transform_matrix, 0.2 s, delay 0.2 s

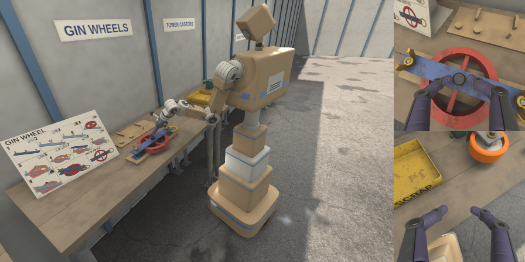R 458 -370 138, 51 -18 -84, -34 -94 0, 43, tips 0 -31 146, 0 29 146. L 324 602 86, 48 36 -80, 59 -81 0, 27, tips 0 22 146, 0 -21 146. Base. Camera -591 1064 678, 64 -58 -51, -69 -72 -4
right matrix: 0.790 -0.340 0.509 0.458 -0.286 -0.940 -0.184 -0.370 0.541 -0.001 -0.841 0.138; gripper: 0.043; thumb: 0.000 -0.031 0.146; index: 0.000 0.029 0.146
left matrix: 0.644 0.592 0.484 0.324 0.473 -0.806 0.356 0.602 0.601 -0.001 -0.799 0.086; gripper: 0.027; thumb: 0.000 0.022 0.146; index: 0.000 -0.021 0.146
base: 0.000 0.000 0.000

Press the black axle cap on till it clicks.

right matrix: 0.791 -0.340 0.509 0.458 -0.286 -0.940 -0.184 -0.370 0.541 -0.001 -0.841 0.138; gripper: 0.044; thumb: 0.000 -0.030 0.146; index: 0.000 0.029 0.147
left matrix: 0.644 0.592 0.484 0.324 0.473 -0.806 0.357 0.602 0.601 -0.001 -0.799 0.086; gripper: 0.014; thumb: 0.000 0.016 0.146; index: 0.000 -0.014 0.146
